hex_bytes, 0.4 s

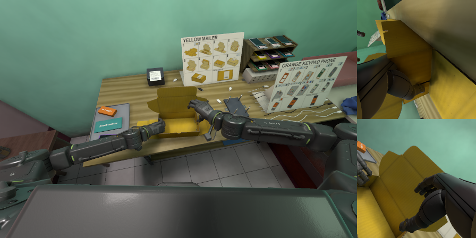R 72 458 326, -28 87 40, -53 -49 70, 65, tips 13 -1 105, 18 75 105, 3 79 105, -10 79 102, -23 78 91. L -108 581 336, -8 60 79, -100 -6 -6, 0, tips 13 -32 104, 18 -42 105, 3 -43 104, -10 -43 102, -24 -40 91. Base. Head 1 57. Camera 609, 0 84 54, 100 0 0

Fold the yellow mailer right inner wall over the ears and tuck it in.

4877006BFA6C8AE6825A28018558028007C48008007ED8018007E78008017E68007FF7F97FF800800800FFF800800800800800800800800800800800800800800800800800800800800
